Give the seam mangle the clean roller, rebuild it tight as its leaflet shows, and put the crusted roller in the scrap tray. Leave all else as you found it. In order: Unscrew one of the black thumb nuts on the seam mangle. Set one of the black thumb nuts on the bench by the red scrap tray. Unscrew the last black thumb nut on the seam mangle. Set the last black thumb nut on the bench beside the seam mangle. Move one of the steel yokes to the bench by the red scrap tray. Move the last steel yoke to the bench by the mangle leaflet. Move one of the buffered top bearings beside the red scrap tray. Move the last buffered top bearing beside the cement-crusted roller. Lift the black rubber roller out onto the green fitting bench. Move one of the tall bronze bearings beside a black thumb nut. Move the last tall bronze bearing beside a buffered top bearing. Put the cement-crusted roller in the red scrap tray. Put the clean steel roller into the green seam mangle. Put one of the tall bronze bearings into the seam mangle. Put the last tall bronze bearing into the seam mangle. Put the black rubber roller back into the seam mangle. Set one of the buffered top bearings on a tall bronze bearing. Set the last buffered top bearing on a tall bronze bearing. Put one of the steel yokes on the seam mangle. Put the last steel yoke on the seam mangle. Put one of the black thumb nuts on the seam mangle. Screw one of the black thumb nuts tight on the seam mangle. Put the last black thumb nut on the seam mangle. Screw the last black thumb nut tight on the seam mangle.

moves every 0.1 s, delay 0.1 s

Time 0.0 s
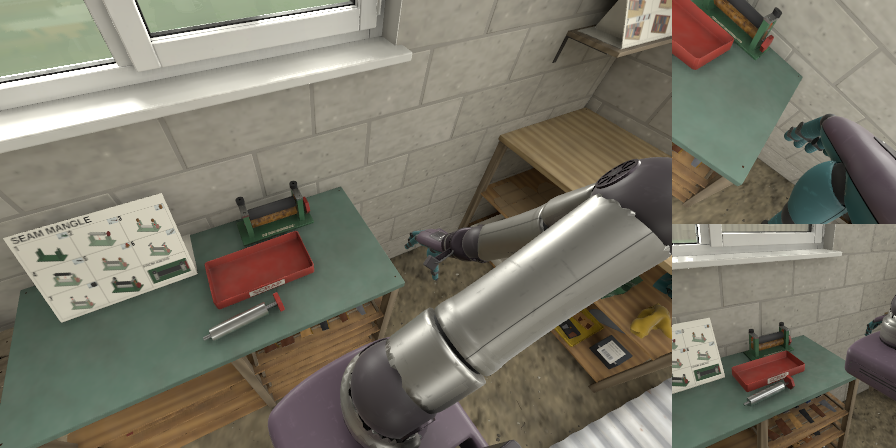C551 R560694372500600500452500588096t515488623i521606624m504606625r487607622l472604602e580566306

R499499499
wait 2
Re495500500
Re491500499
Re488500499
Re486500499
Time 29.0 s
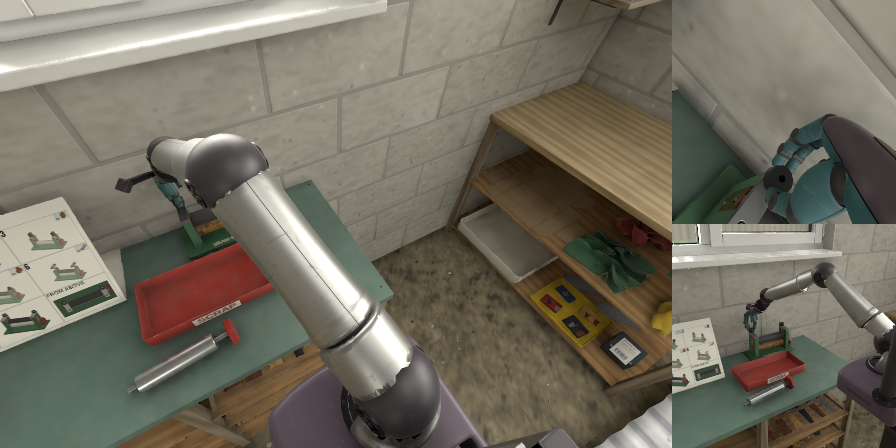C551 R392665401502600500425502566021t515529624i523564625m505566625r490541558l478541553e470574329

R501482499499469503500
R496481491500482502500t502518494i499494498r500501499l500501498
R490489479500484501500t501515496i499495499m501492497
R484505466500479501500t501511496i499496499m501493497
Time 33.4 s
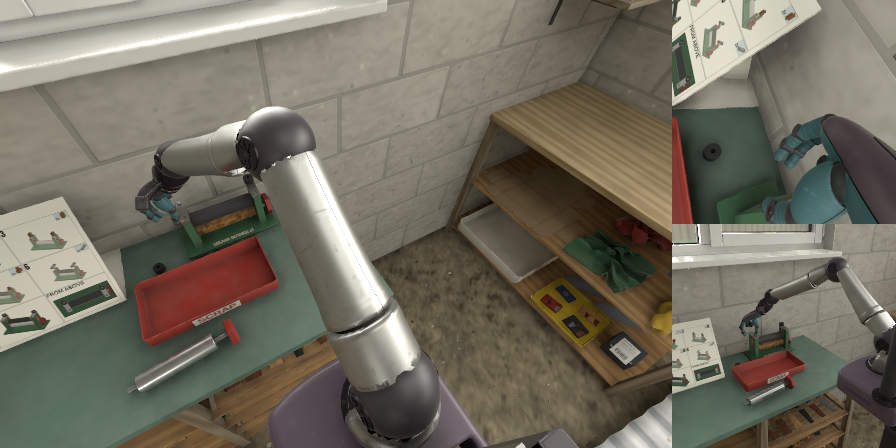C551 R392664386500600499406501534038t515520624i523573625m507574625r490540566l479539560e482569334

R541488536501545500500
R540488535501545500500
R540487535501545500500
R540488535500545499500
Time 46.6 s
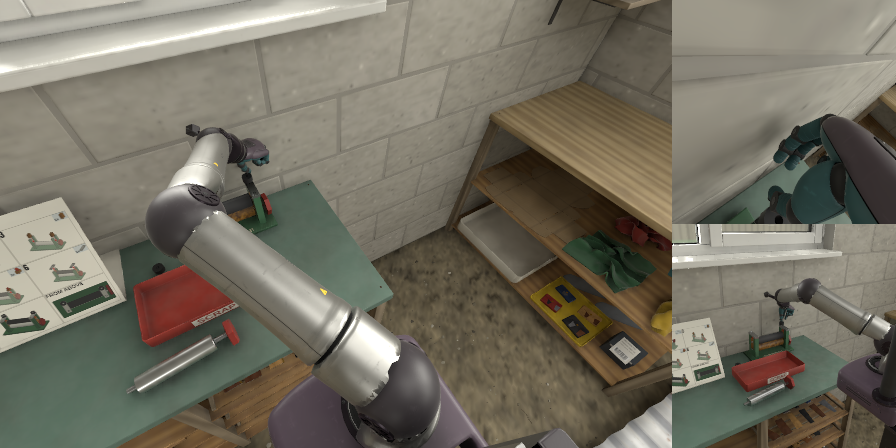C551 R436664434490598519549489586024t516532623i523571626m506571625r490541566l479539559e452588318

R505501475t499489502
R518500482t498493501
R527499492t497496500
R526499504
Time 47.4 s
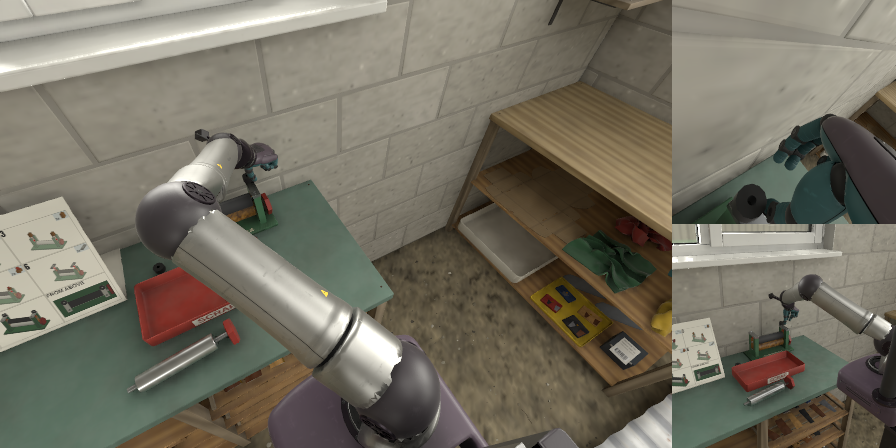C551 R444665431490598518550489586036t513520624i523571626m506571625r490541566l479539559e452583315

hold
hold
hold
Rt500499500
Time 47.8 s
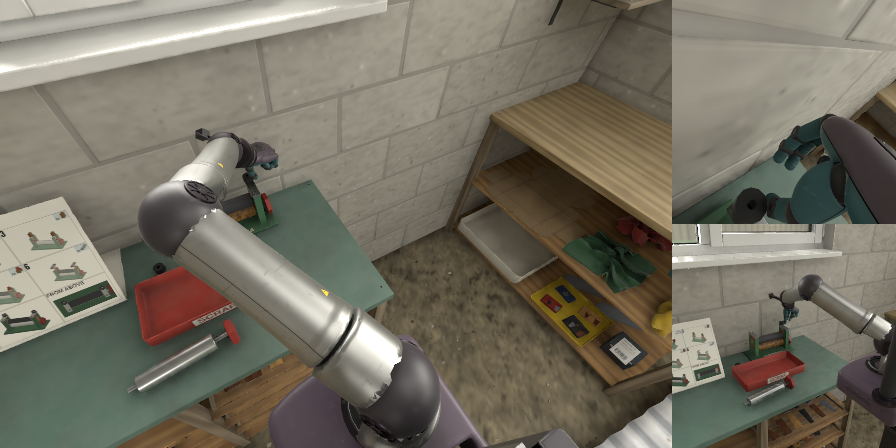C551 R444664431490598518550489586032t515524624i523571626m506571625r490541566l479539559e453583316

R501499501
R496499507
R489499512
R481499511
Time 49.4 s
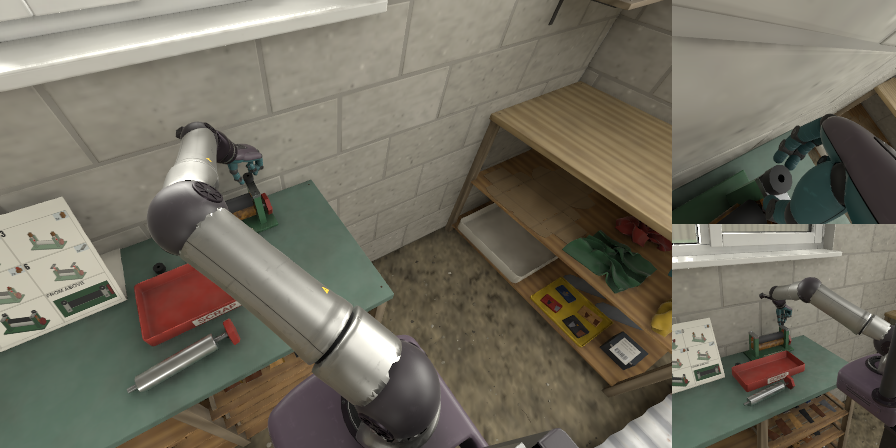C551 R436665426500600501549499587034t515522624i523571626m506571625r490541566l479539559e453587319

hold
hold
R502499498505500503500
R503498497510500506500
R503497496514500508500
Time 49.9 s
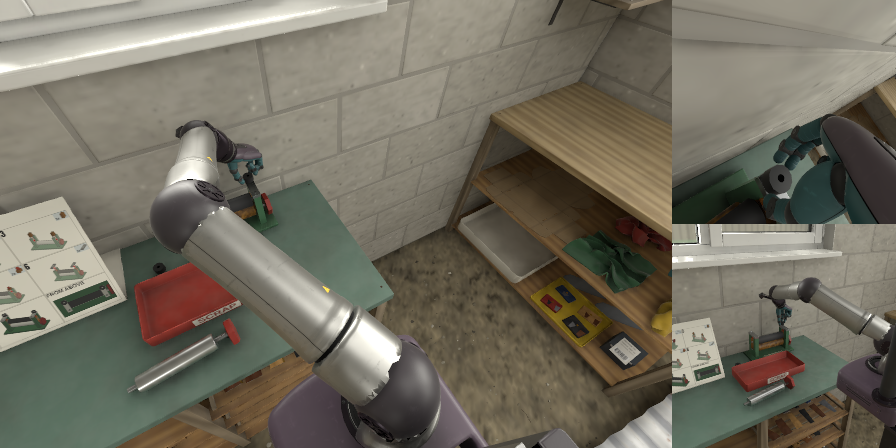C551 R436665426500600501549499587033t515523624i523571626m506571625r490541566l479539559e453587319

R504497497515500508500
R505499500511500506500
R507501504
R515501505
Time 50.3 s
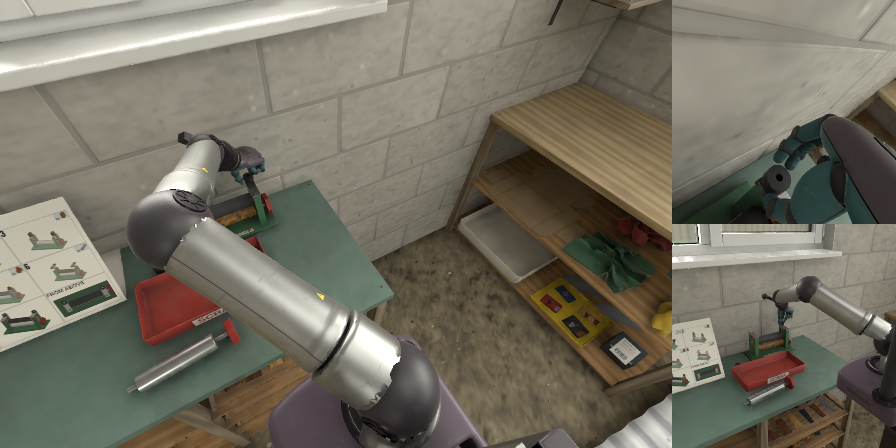C551 R436664426491598516549490586033t515523624i523571626m506571625r490541566l479539559e450584312

R523501505
R524499510
R520499517t500505500
R507499522t502506500
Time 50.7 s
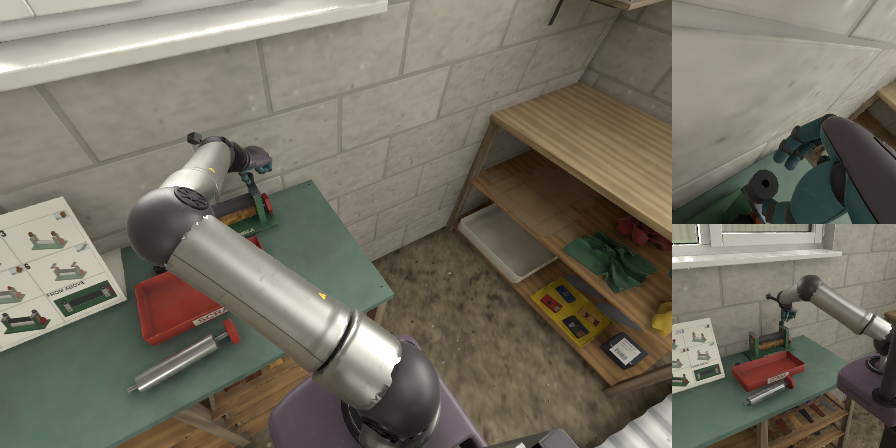C551 R442664428490598518550489586037t513519625i523571626m506571625r490541566l479539559e452583313

R494500521
R482500513t503502500
R475499504t503500500
R475500492t503496500
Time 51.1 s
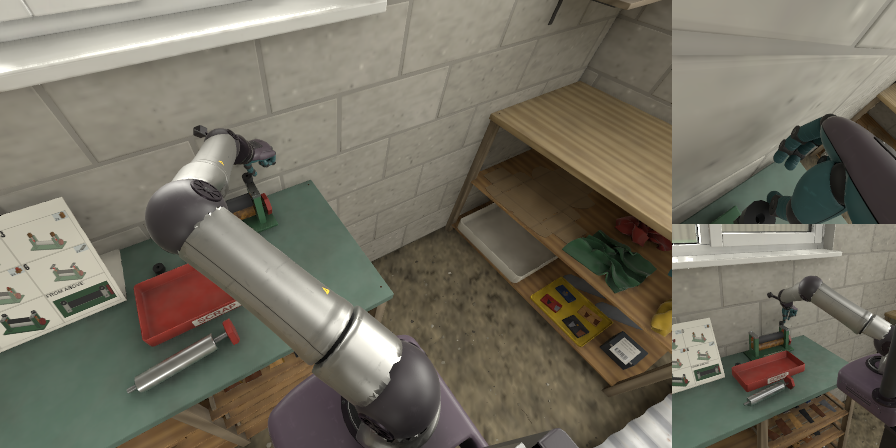C551 R441664434490598518550489586028t513528624i523571626m506571625r490541566l479539559e453586318

R481500482t502492501
R494501476t499489501
R507500476t497491501
R509499484495500497500t497494500
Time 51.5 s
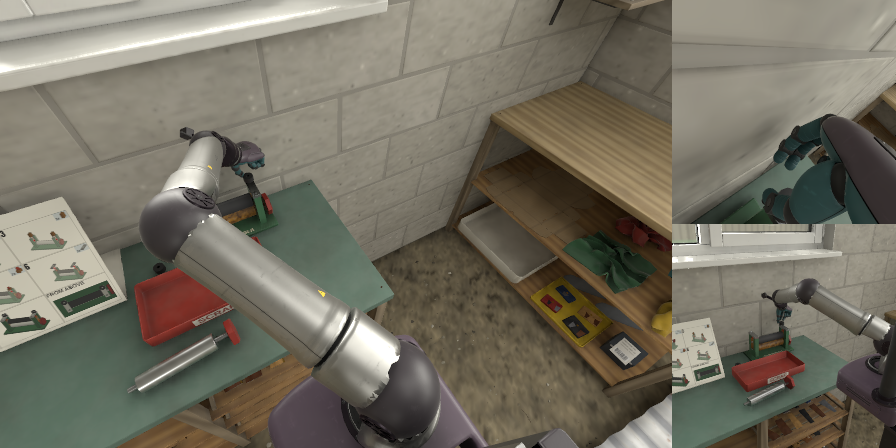C551 R435664431490598518550489586031t518525624i523571626m506571625r490541566l479539559e451587315

R505499491490500495500
R499499497486500493500t498500500
R498499498485500492500t499503500
R498499498489500494500t500504500
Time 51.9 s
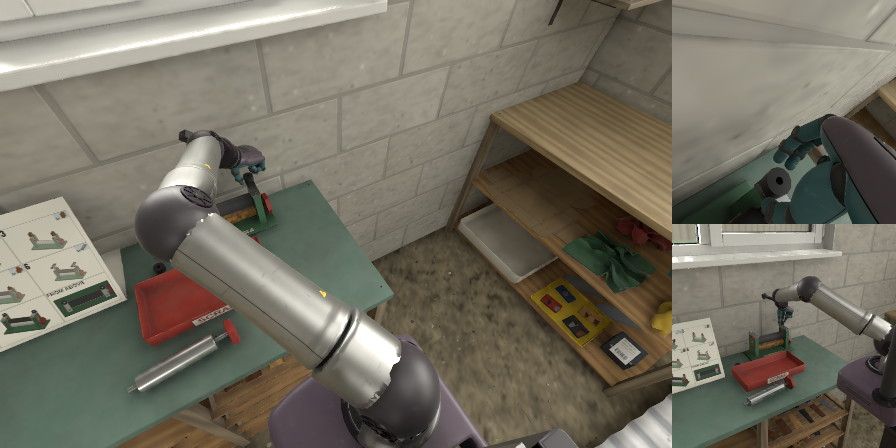C551 R436665426495599510549494587037t515519624i523571626m506571625r490541566l479539559e452585316

hold
hold
hold
hold
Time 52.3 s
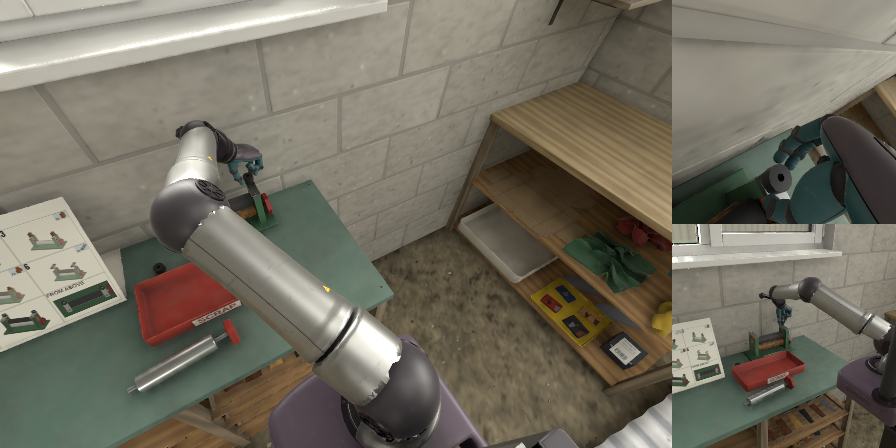C551 R436665425500600500549500587034t515522624i523571626m506571625r490541566l479539559e454587320

R503498499505500503500
R503498498510500506500
R503497496514500508500
R503498496515500508500
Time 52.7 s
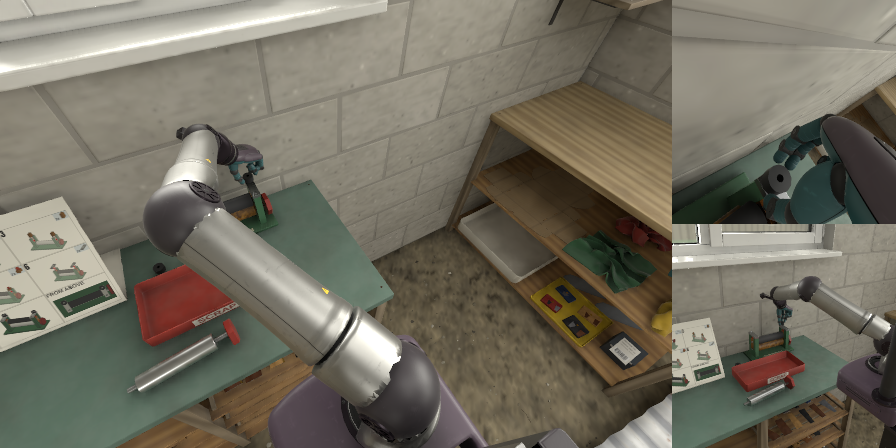C551 R436664425496600507549496587033t515523624i523571626m506571625r490541566l479539559e453585317

R505499500511500506500
R507501504
R515501505
R523501505
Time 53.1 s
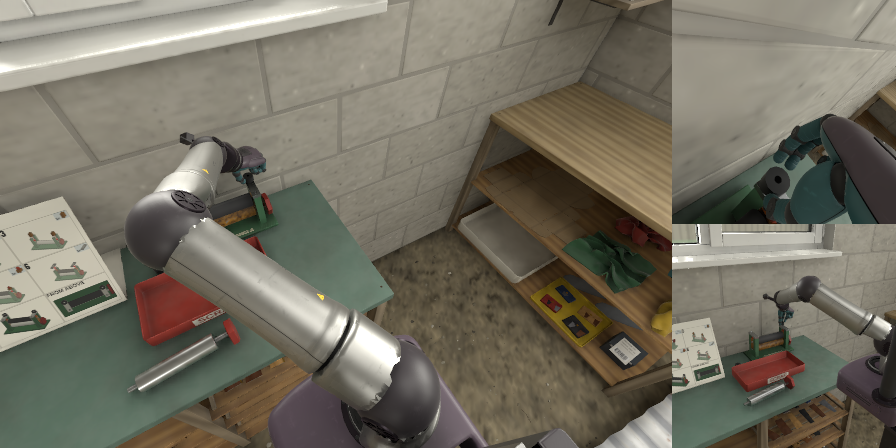C551 R437664426490598518550489586034t515522624i523571626m506571625r490541566l479539559e450584312

R524499510
R521499517t500505500
R507499522
R494500521t502504500
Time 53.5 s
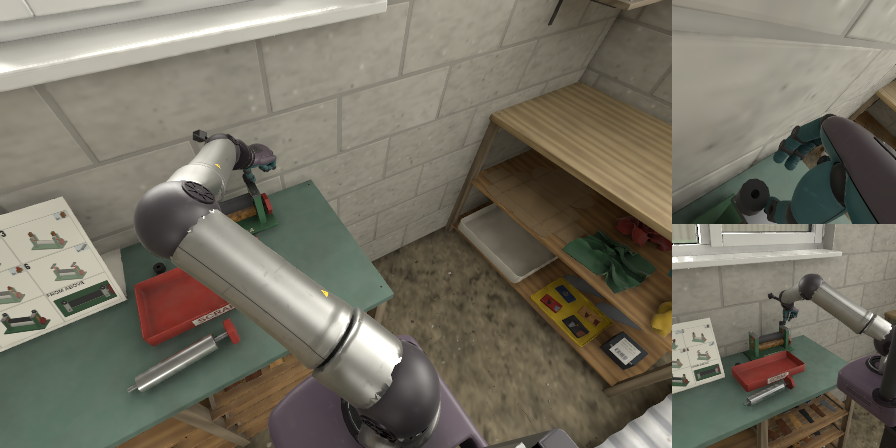C551 R444664430490598518550489586034t513522624i523571626m506571625r490541566l479539559e452582315

R482500513t503502500
R475499504
R475500492t504496501
R480500482t502492501
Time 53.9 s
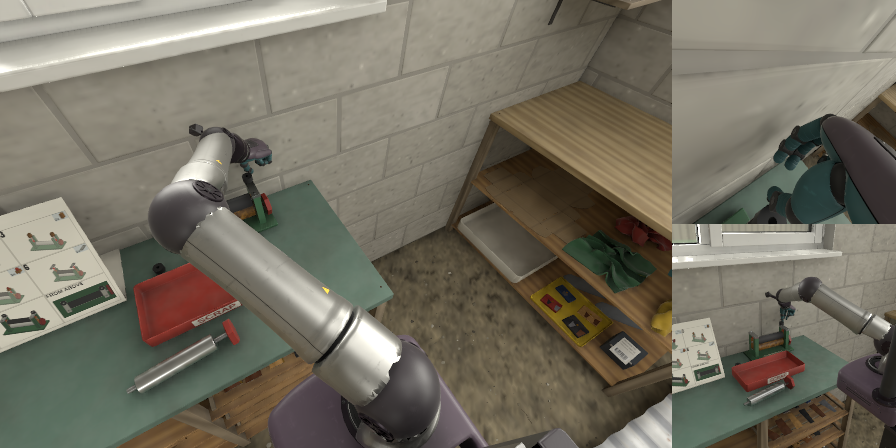C551 R438664435490598518550489586025t516531623i523571626m506571625r490541566l479539559e453586319

R494501476t499489501e490497480
R506500476499500499500t497491501
R509499484495500497500t497494501
R505499491490500495500t497498500
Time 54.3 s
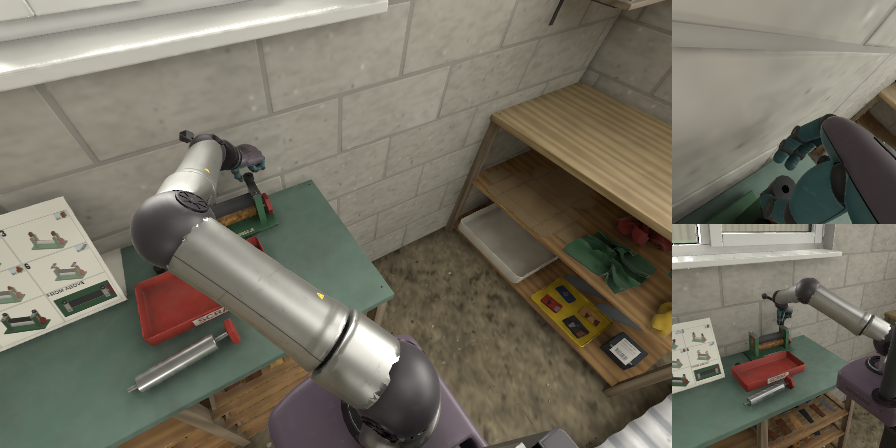C551 R436664428490598518550489586036t517520625i523571626m506571625r490541566l479539559e450586314

R500500497486500493500t498501500
R498499498486500492500t499503500
R499499498489500494500t500503500
R500498498t500503500
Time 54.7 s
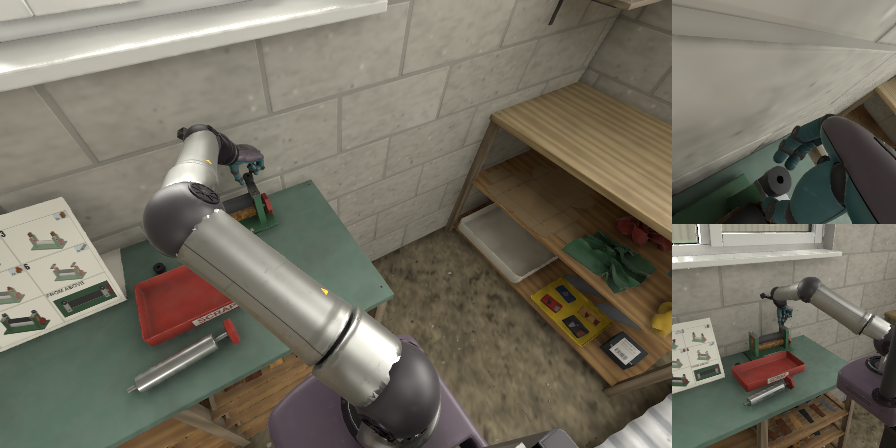C551 R436665426498600503549498587035t515521625i523571626m506571625r490541566l479539559e452586317

hold
hold
hold
Rt500506500i500494500m500496501
R501499500500499501500
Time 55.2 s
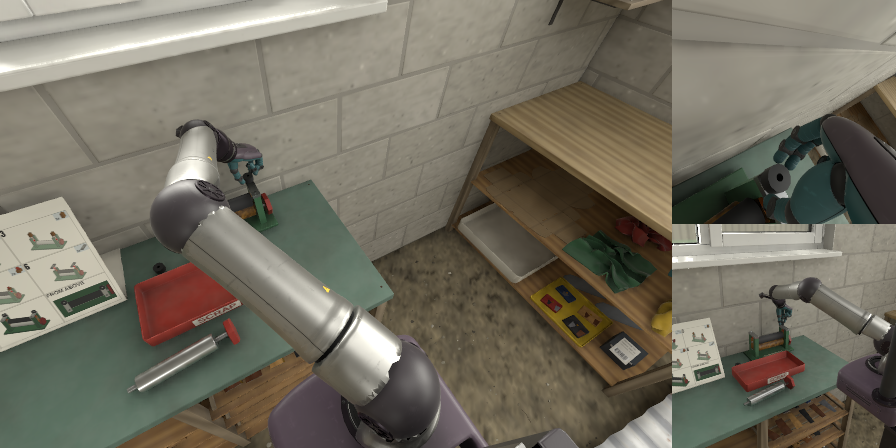C551 R436664425500600500549500587033t515523625i523571626m506571625r490541566l479539559e453587320

Rt500506500i500494500m500495500
R502499500500497500500t500502499i500498499m500499499
R502499499500493500500t501509497i500495498m500496498r500500499l500500499
R502499499500485500500t502516495i499492497m500494497r500500497l501500497
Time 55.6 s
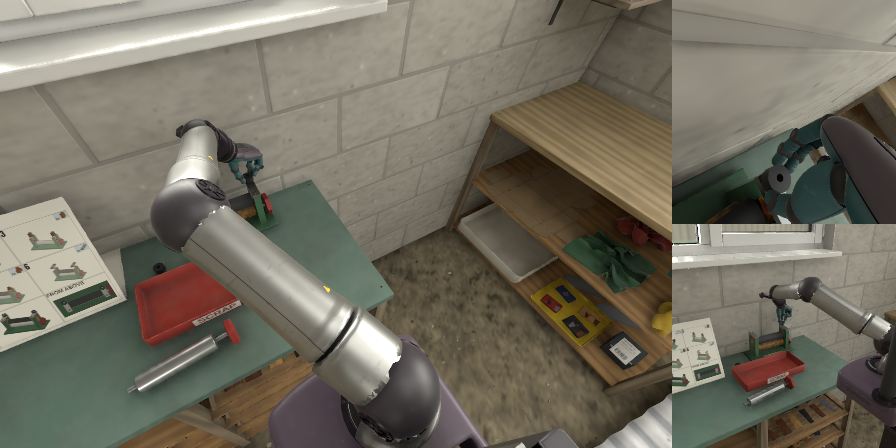C551 R436664426500600500548500588024t515527625i524566626m506567625r490541566l479539559e454586320

R501499500500467500500t502521494i499489497m500491497
R502500500500450500500t502519494i498489497r500500497
R502499500500442501500t502517495i498490497m500494498r500500497l501500498
R501499499501442501500t503519494i498489497m499493498l500500498
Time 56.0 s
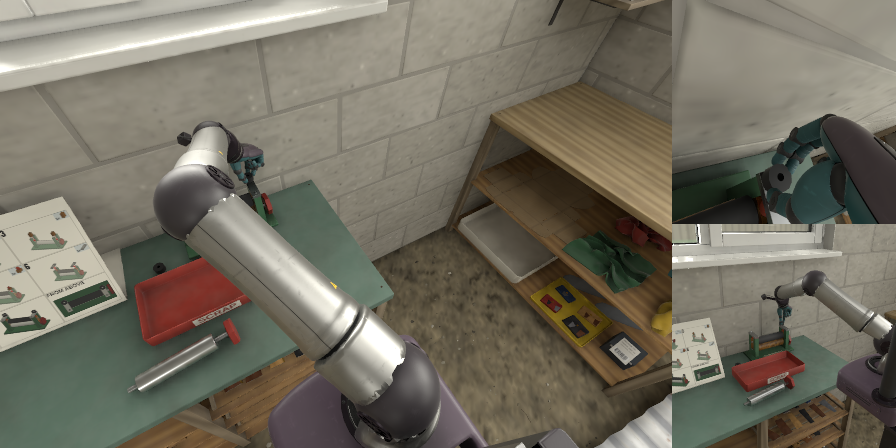C551 R436665426500600499518501598021t514529624i524565625m506565624r490540563l479539557e459578321

R501499499501444501500r500500497l500500498
R500499499501445501500r500500497l500500498
R500498499500445501500l500501498
R500498499500442502500
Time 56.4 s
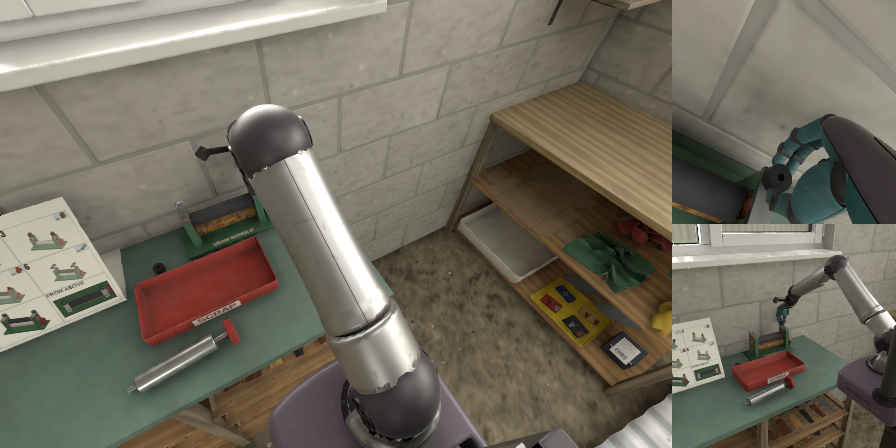C551 R436665426501600499454501589021t515529624i524565625m505564624r491540559l479539554e484567335

R500497499499436502500r499501498l500501498
R502492500499444503500
R504484499499463503500
R511482497500479502500t504519494r500502499l500501499
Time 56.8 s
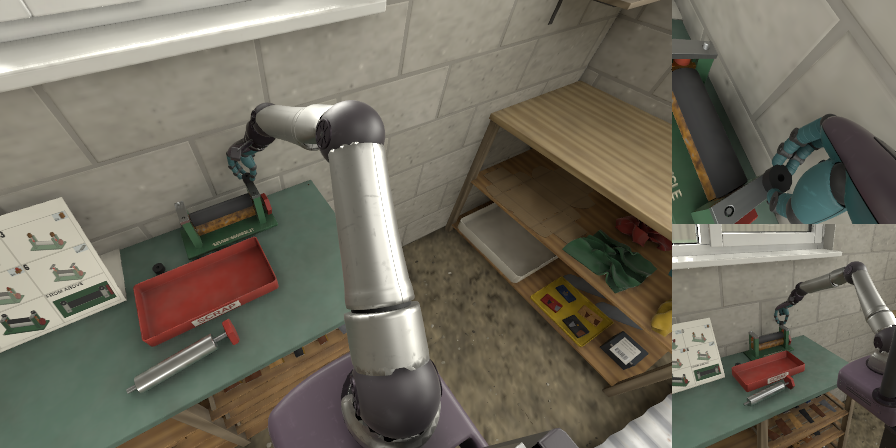C551 R435664425502600500408502539021t514529624i524565625m505565625r490541557l479540552e508578350

R524490494500483501500
R538505492500480500500t502513497i499492498m501496499
R549519490500475500500l500501500
R556528489500472500500t502515496i499491498m500495498
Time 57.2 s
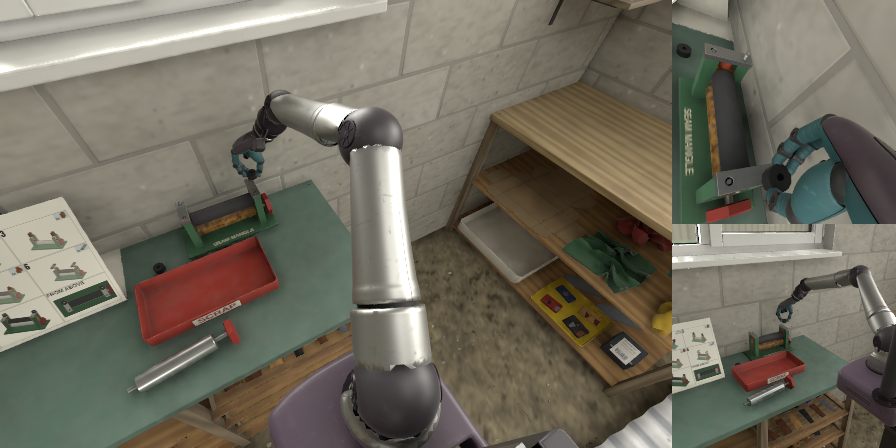C551 R442661424500600500401500515021t515529624i524565625m506565625r490543556l478541551e515581353

R559532488500470500500t502513496i499492498m500496498
R554535488499471500500t502515495i498491497m500495497
R545538489499474500500t502517495i498490497m500494497
R534541492499481500500t503519494i498489496m500493497
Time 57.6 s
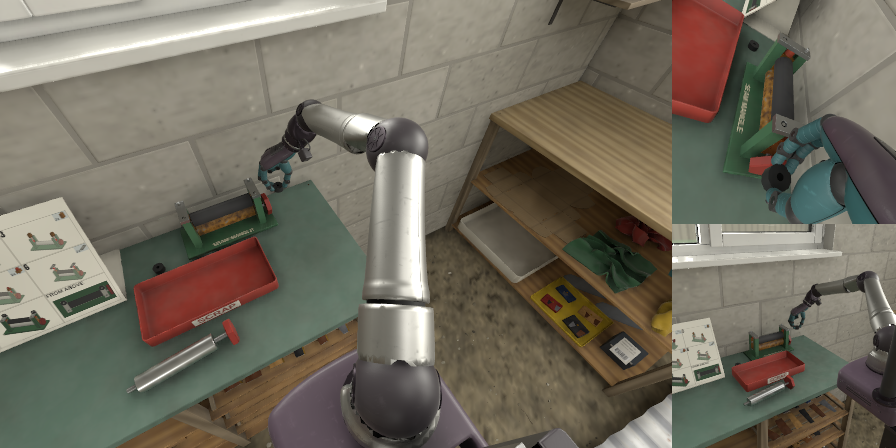C551 R460671421500600501402500481021t515529624i524566626m506565625r490543556l478542551e526588357

R523542494t502513497i499492498m500496499
R514542496
R508543497
R504540498
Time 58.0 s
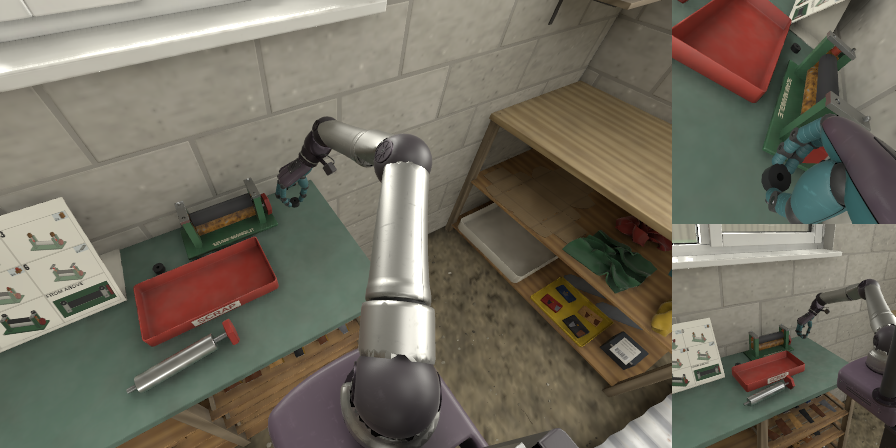C551 R469685419500600500406500465022t515529624i524566625m506565625r490543556l478542551e530598359

R501536499
R500528499
R500521498
R500513499501500500500
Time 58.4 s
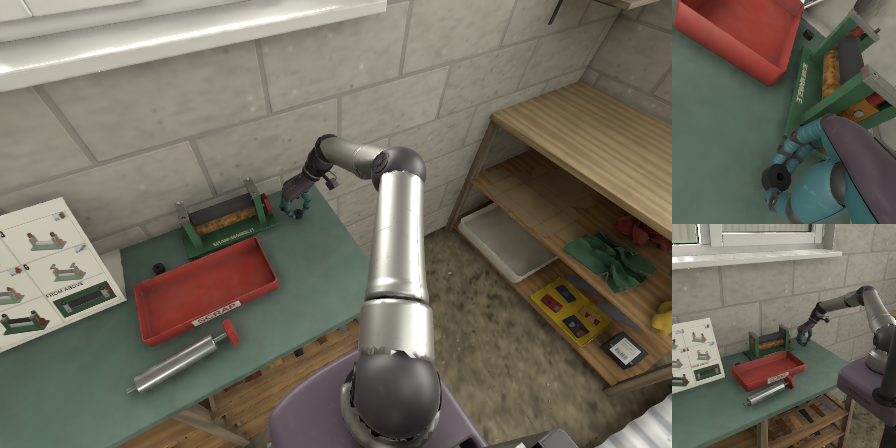C551 R470698418500600499406500465022t515529624i524566626m506565625r490543556l478542551e529606361

hold
hold
hold
hold
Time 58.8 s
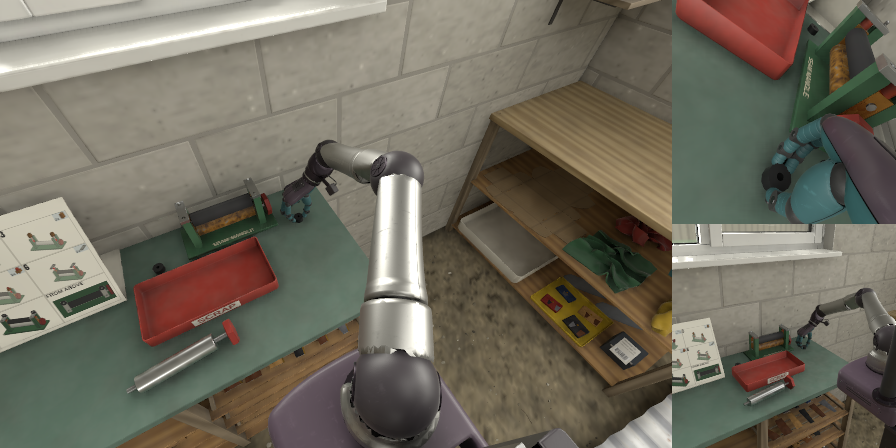C551 R470701419500600500406500465022t515529624i524566626m506565625r490543556l478542551e529608362

hold
R499500498
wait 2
Ri498491497m500495498
Rt502516495i498490497m500494497
Rt503518494i498489496m499493497
